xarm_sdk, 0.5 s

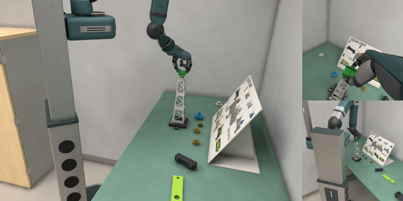R 461 -75 1051, 23 27 -93, 76 -65 0, 16, tips 15 26 124, 15 69 125, 6 45 63. Base. Camera -127 -1017 1355, 38 84 -39, 91 -41 2
arm.set_servo_cartesian([460.7, -75.1, 1050.7, 179.9, -21.1, 49.5])
arm.set_gripper_position(142)
arm.move_thumb(14.9, 25.6, 123.9)
arm.move_index(15.1, 68.8, 125.0)
arm.move_middle(6.5, 44.5, 62.9)
base.move(0.0, 0.0, 0.0)

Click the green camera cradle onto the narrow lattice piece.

arm.set_servo_cartesian([459.4, -74.6, 1044.6, 179.6, -20.8, 50.2])
arm.set_gripper_position(5)
arm.move_thumb(16.2, 42.6, 119.1)
arm.move_index(17.1, 51.5, 120.1)
arm.move_middle(6.5, 44.6, 62.9)
base.move(0.1, 0.0, 0.0)
